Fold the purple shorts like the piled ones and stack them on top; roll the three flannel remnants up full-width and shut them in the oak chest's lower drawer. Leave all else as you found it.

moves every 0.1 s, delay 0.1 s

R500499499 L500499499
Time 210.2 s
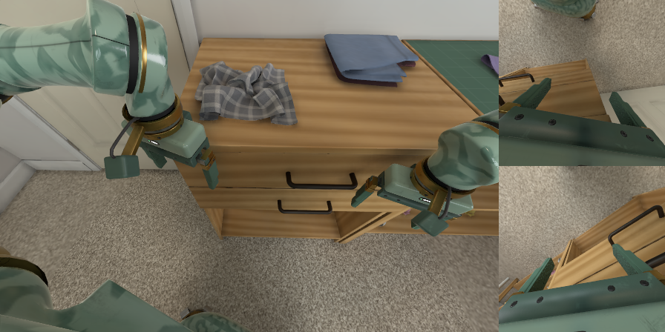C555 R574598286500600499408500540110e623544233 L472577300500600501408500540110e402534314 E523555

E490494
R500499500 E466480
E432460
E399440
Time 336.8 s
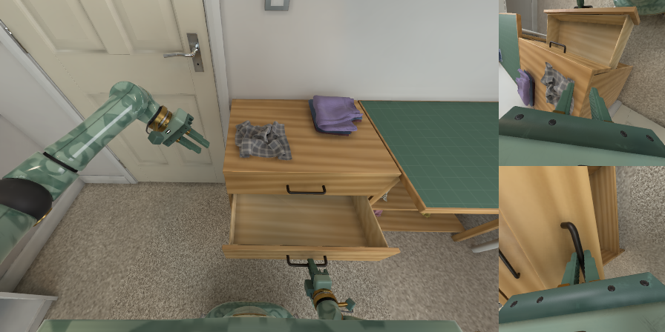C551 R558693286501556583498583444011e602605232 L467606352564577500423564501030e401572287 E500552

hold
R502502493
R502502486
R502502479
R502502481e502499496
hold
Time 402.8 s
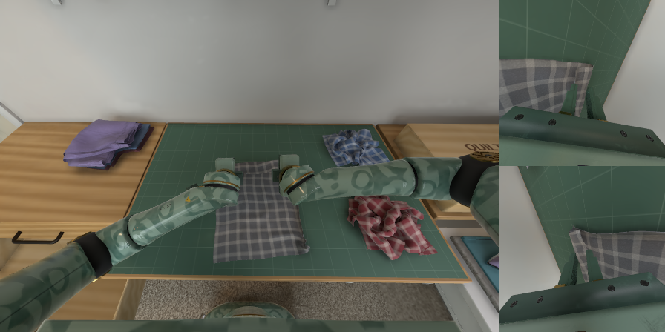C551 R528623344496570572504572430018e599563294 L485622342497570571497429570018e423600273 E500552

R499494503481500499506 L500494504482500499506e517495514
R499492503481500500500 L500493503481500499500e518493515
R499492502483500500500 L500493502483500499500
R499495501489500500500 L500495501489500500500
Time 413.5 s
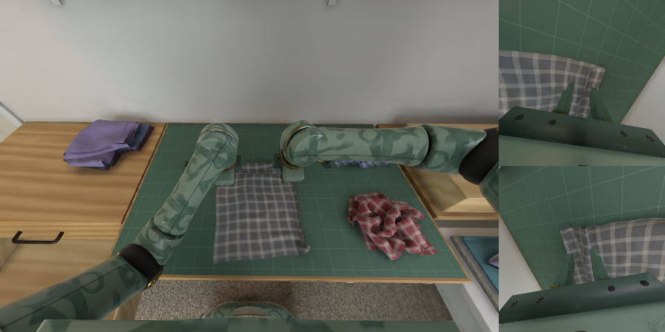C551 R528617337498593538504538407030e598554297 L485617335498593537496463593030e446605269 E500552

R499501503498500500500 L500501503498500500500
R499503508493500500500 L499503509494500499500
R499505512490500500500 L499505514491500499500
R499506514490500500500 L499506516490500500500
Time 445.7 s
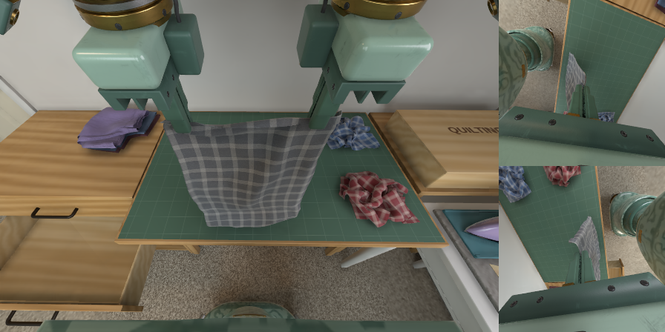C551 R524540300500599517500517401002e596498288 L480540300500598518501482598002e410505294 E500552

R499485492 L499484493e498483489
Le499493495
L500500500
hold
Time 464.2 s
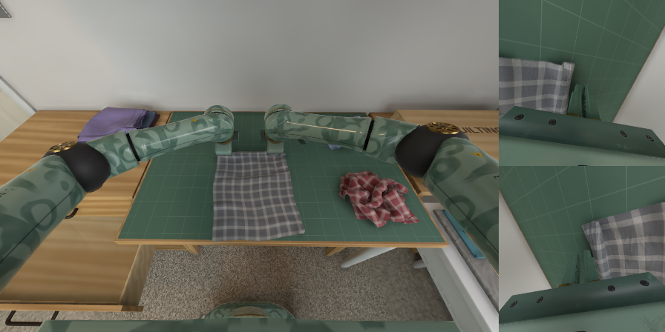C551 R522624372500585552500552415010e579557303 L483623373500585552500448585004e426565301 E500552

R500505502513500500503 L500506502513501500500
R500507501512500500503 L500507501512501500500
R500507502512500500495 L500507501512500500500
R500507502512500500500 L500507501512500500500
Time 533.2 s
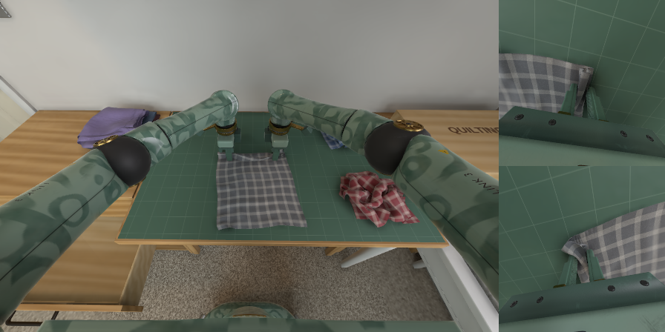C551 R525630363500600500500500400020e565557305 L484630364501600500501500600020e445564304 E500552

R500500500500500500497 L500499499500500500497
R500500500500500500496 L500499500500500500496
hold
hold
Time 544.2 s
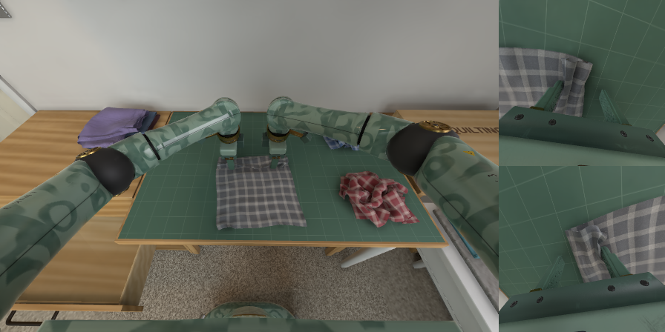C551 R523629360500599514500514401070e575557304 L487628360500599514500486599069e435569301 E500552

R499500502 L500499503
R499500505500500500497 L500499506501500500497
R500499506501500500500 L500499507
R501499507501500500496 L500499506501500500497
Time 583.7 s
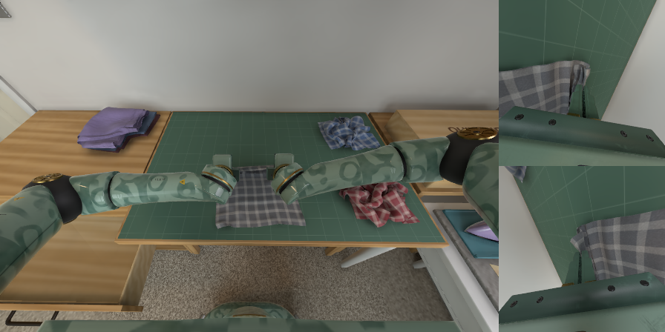C551 R525623344500567575500575433003e592557299 L484622345501567574500426567002e413577291 E500552

R500506491505500500500 L500506491505500500500
R500507493503501500500 L499507492503500500500
R500507493502501500500 L499507493
R501504496501500500500 L500504495501500500500
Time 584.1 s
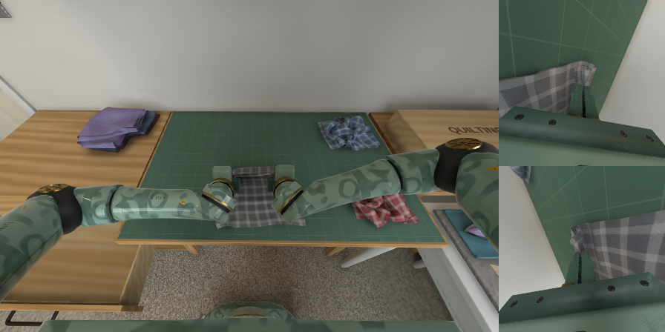C551 R525625340500560580500580440003e591562298 L484625341501560580500420560002e413581288 E500552

R501501498 L500501498
hold
hold
R501500500500500499510 L499500500500499500510
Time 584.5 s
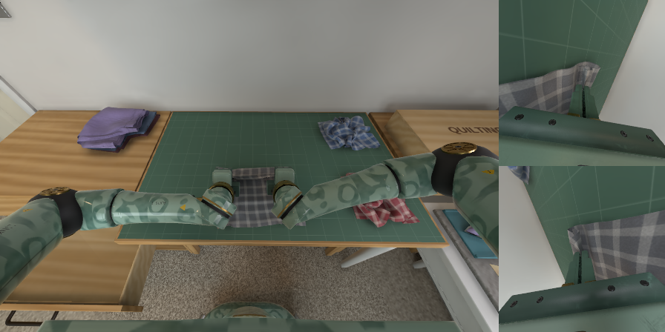C551 R525626339500559581500581441003e591563297 L484626339501559581500419559002e413582287 E500552

R501499499 L499499499
R500496496 L500496495499500500500
R499494492498500500500 L501494492e499497501
R500494490 L500494490498500500500
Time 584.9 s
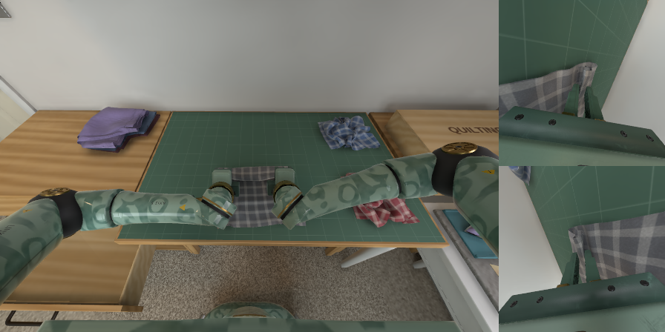C551 R525626338500559581500581441013e592563297 L484625339500559580500420559012e412582287 E500552

R500494490497500500503 L500494491497500500503
R500493495492501500500 L500493495492500500500
R499492500487501500503 L500492500487500500504
R500491503484500501500 L500491503484500501500
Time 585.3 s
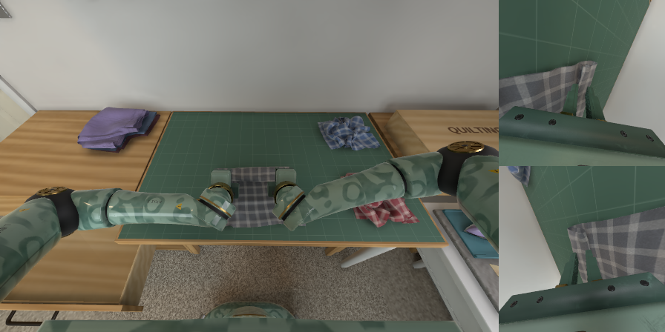C551 R525623335501564577500577436016e593561297 L484623336501564577500423564015e412581288 E500552

R500491502484500501504e503476505 L500491503484500501503
R500490502484500500500 L500491502484500500500
R499491502484500500505 L500492502484500500505
R499495505483500500500 L500495505484500500500
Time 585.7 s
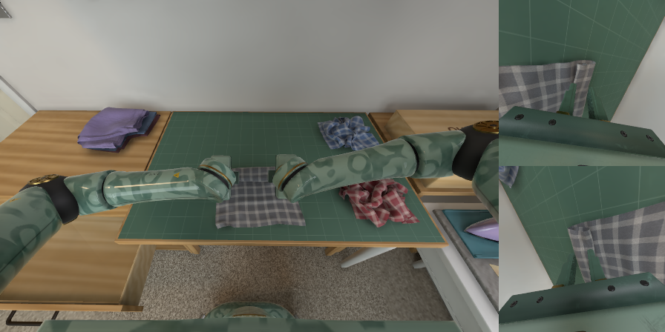C551 R525620336501580560500560420023e594552299 L484620337500580560501440580022e412576292 E500552

R500499507483500500505 L500498507484500500505
R500499508484500501500 L500499509483500500500
R500499508484500501505 L500499509483500500505
R500499508483500500500 L501499508484499500500
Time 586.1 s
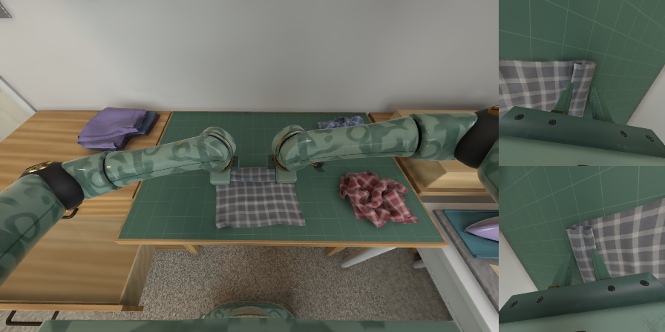C551 R525619339501592539500539408033e593547301 L484619340500592539501461592032e415571296 E500552

R500499509483500500505 L500499508484499500505
R500499508483500500500 L499499508483500500500
R500499507485500501500 L499498508485500500500
R499499504491500501500 L501499505491500500500
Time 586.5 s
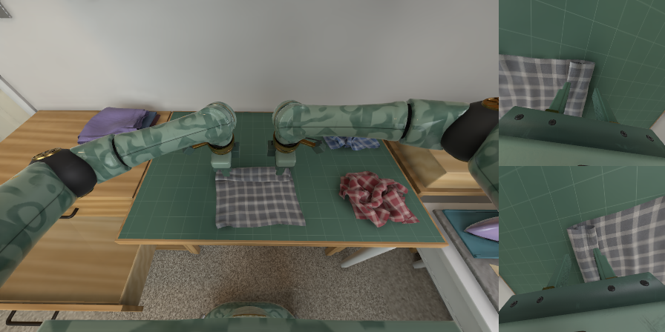C551 R526619343501599516499516401043e588546303 L484618343500599516500484599042e421567300 E500552

R500499501496500500500
hold
L499499499500500500500
hold
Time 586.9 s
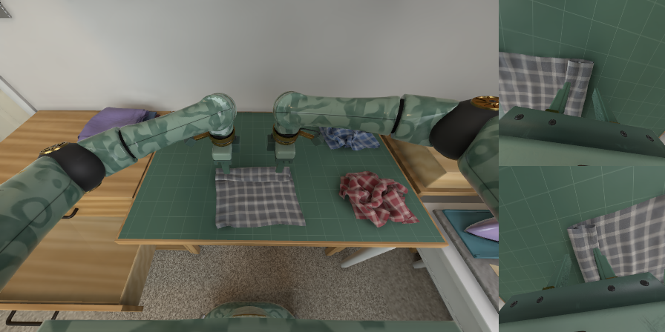C551 R525619344500600507499507400043e586546304 L484618344500600507500493600042e424565301 E500552

hold
R500505502499500500496 L501505502498500500496
R499510506497500500493 L501510503496500500493
R498513508495500500500 L502513504496500500500
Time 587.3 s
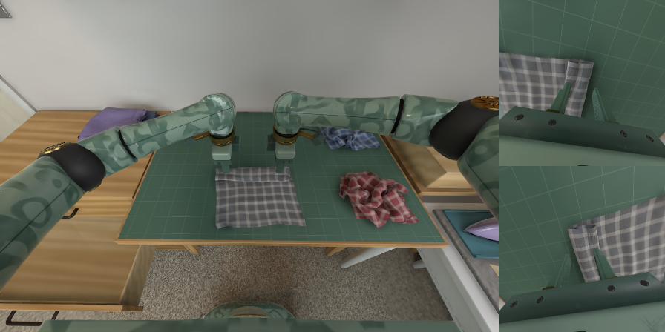C551 R526619345500600506499506400039e585546304 L484619345500600506500494600038e424565301 E500552

R498513507495500500500 L501513504496500500500
R499514504 L500513502
R500515501 L500514500
R501515500 L500515500
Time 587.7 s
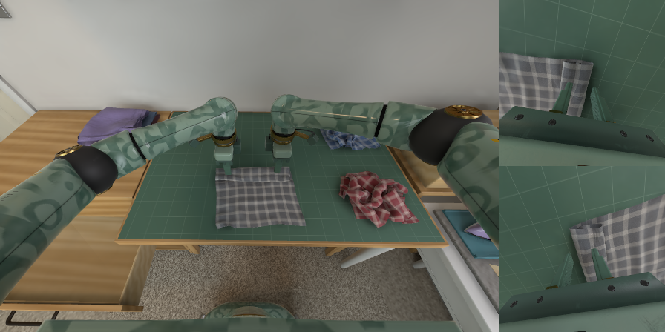C551 R525625347500600500499500400036e580551304 L485625346500600500501500600035e428568301 E500552

R500514500 L500515500
R500509499 L500509500
R500503499
L500502499
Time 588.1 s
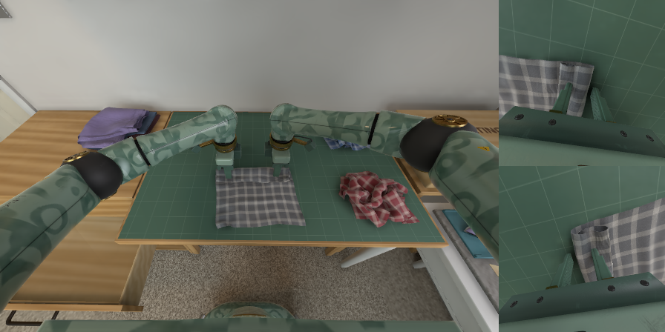C551 R525631347500600500499500400036e579554304 L485630346500600500500500600035e429570300 E500552

hold
R500500500500500500491 L500502499500500500491
hold
L500502500500500500497
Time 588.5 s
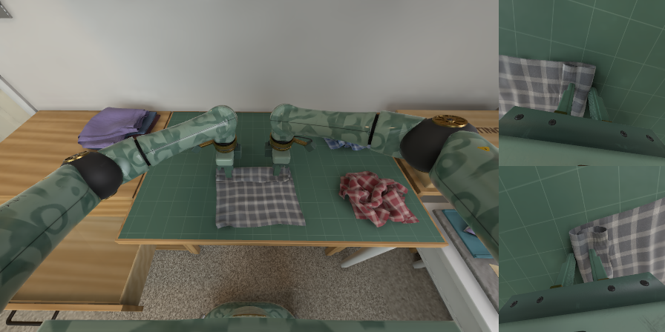C551 R525631347500600500499500400027e579554304 L485630346500600500501500600027e429570300 E500552

R500500500500500500491 L500502500501500500490
hold
hold
hold
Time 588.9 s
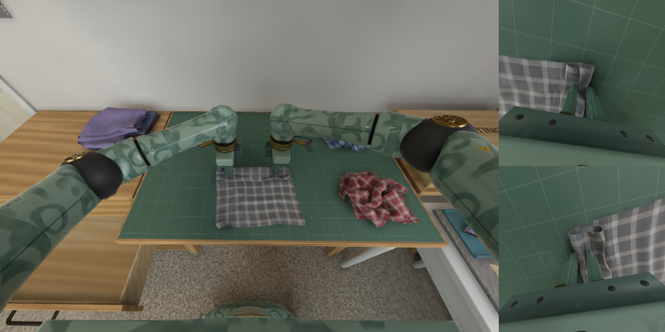C551 R525631347500600500499500400018e579554304 L485630346500600500501500600017e429570300 E500552

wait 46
R500500500500500500491 L500502500500500500492
hold
hold
L499503499
R500501501500500500495 L499503499500500500495
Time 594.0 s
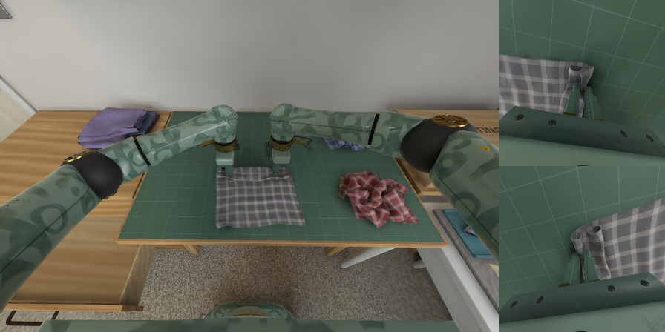C551 R525631347500600500499500400010e579554304 L485630347500600500501500600010e429570300 E500552

R500501501500500500495 L499503499500500500495
hold
hold
R501501500
R501501500500500500490 L498505500500500501490
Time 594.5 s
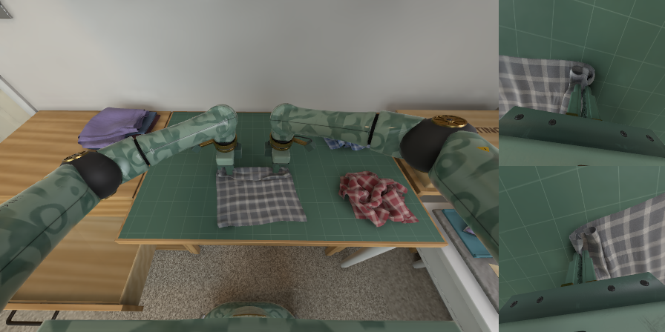C551 R525631348500600500499500400004e579554304 L485629347501600501501499600006e429570300 E500552

hold
hold
hold
hold
R501495500504500499500 L497500501503499501500
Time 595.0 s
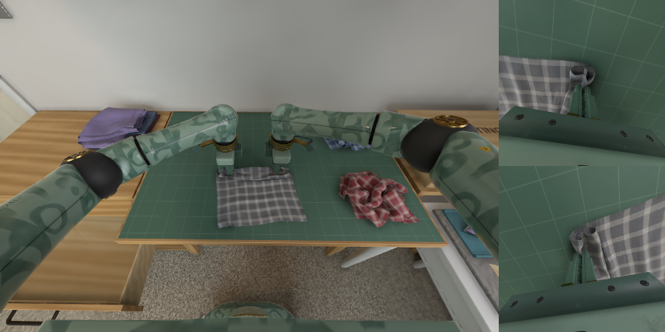C551 R525631348499600500499500400004e580554304 L485629346501600501501499600003e429570300 E500552

R501490498508500499500 L496495501507499501500
R501486497510500500500 L497490501510500500500
R501486496510500500500e514486499 L497486499511500500500
R501487494512500499500e514487498 L498487495512500500500
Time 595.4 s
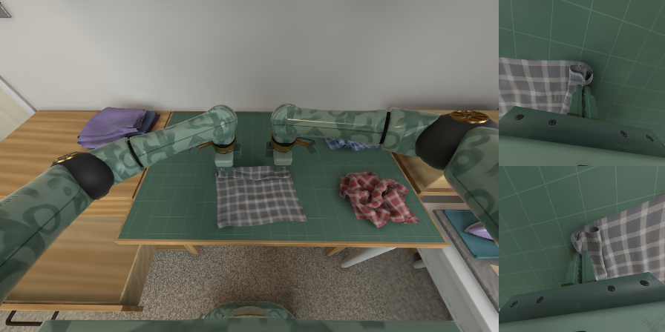C551 R525627346500599511499511401004e584552303 L485626346501599511501489599003e426570299 E500552

R501489492515500499500e514490497 L498489492515500501500
R501490491517500500500 L499490491516500501500
R501491490517500500500 L499491490517500500500
R501494490518500499500 L499494489518500500500
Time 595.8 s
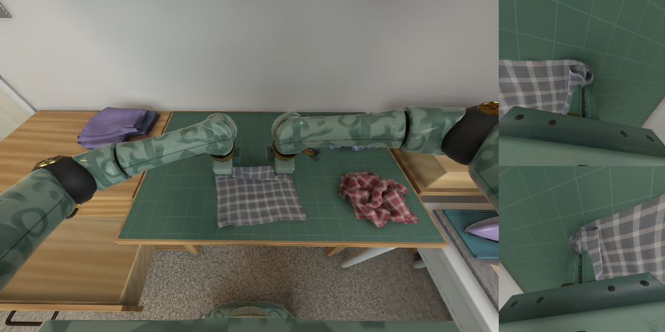C551 R525622343500595532500532405004e590547302 L485621344500595532501468595003e419570297 E500552

R501497488519501499500 L498497487519499500500
R501500486519501499500 L498499486519499500500
R501500487519500500500 L499499486519500500500
R501502488518500500500 L499502487518500501500
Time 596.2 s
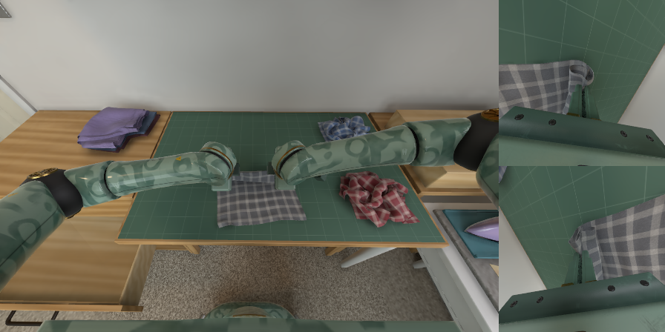C551 R525621338500583556500556417004e593549300 L485620339501583556500444583003e414574293 E500552

R501504489516500499500 L499504488516500500500
R501505490515501499500 L499504489515500500500
R501506490514501499500 L499504490514499500500
R501507491511500499500 L499506492511499500500
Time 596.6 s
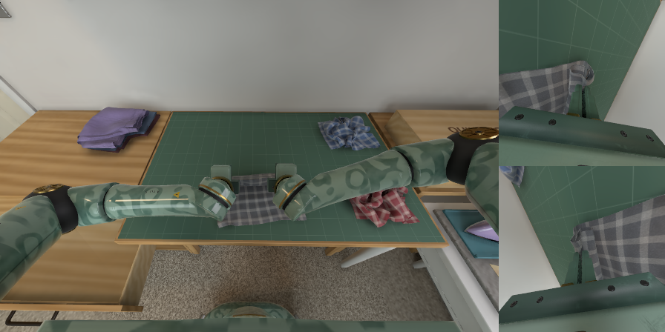C551 R525622334500568573499573432004e593556299 L485622334501569573500427569003e412580288 E500552

R501508494508500499500 L499508494508500500500
R501509495506500500500 L499509495506500500500
R501509496505500500500 L498508495505500501500
R501506497 L499504496
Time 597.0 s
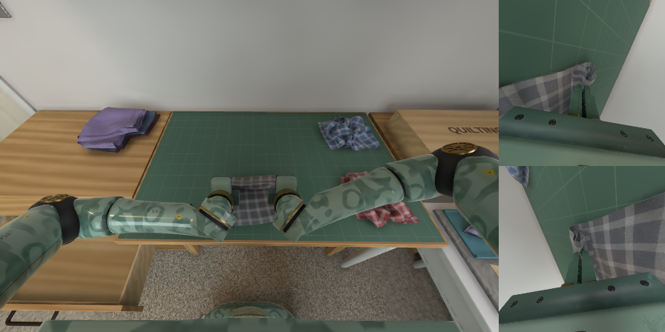C551 R525625331499560580499580440004e592563297 L485625331501560580500420560003e412584285 E500552

L499502498
R501502500500501499500
hold
hold
